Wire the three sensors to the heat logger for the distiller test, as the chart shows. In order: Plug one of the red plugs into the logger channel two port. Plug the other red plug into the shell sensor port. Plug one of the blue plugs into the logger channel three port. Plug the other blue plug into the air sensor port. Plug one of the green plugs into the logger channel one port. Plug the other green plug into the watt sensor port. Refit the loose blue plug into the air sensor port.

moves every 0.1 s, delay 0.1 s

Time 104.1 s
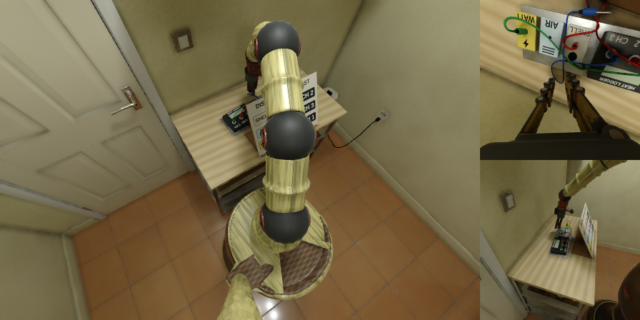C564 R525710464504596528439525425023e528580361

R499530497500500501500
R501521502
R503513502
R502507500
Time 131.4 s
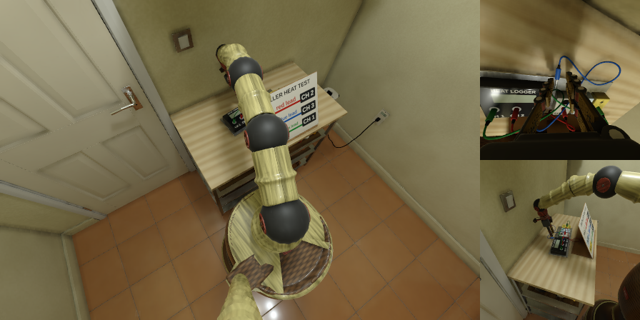C564 R509724465531595498560483578028e510612374

hold
hold
hold
hold
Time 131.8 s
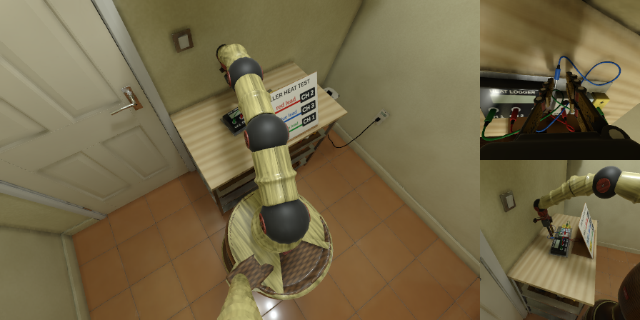C564 R509725465531595498560483578028e510613374

hold
hold
hold
hold
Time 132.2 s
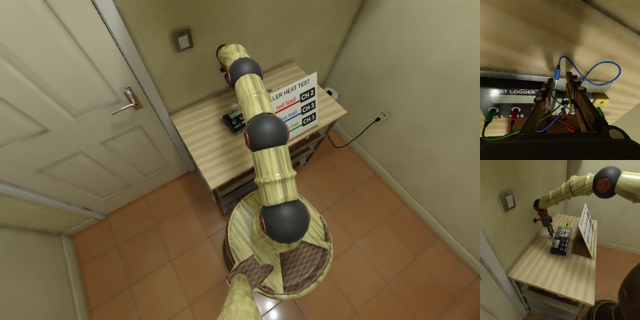C564 R509725465531595498560483578028e510613374

hold
hold
hold
hold
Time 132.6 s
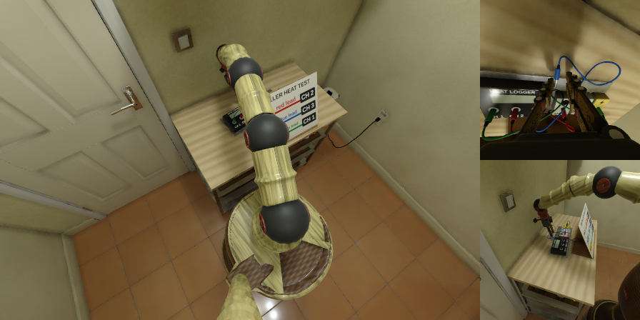C564 R509725465531595498560483578028e510613374

hold
hold
hold
hold
